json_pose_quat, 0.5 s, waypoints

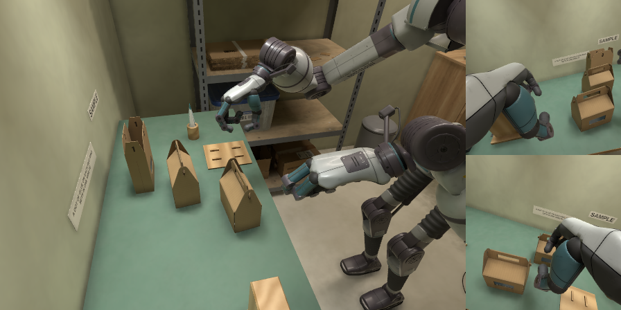R 732 -83 229, 11 36 -92, 99 2 13, 17, tips 24 32 133, 25 85 135, 8 54 93. L 656 210 254, 28 -33 -90, -96 -13 -25, 27, tips 24 -26 133, 25 -91 135, 9 -55 93. Base. Camera 895 598 697, -16 -77 -62, -98 21 0
{"right": {"position": [0.732, -0.083, 0.229], "rotation": [0.086, -0.677, -0.709, -0.175], "gripper": 0.017, "thumb": [0.024, 0.032, 0.133], "index": [0.025, 0.085, 0.135], "middle": [0.008, 0.054, 0.093]}, "left": {"position": [0.656, 0.210, 0.254], "rotation": [0.029, 0.717, -0.660, 0.221], "gripper": 0.027, "thumb": [0.024, -0.026, 0.133], "index": [0.025, -0.091, 0.135], "middle": [0.009, -0.055, 0.093]}, "base": [0.000, 0.000, 0.000]}

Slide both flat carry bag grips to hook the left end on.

{"right": {"position": [0.709, -0.168, 0.259], "rotation": [0.059, -0.622, -0.749, -0.221], "gripper": 0.027, "thumb": [0.024, 0.025, 0.133], "index": [0.024, 0.091, 0.135], "middle": [0.008, 0.054, 0.094]}, "left": {"position": [0.656, 0.211, 0.254], "rotation": [0.028, 0.718, -0.660, 0.221], "gripper": 0.028, "thumb": [0.024, -0.025, 0.133], "index": [0.025, -0.092, 0.135]}}
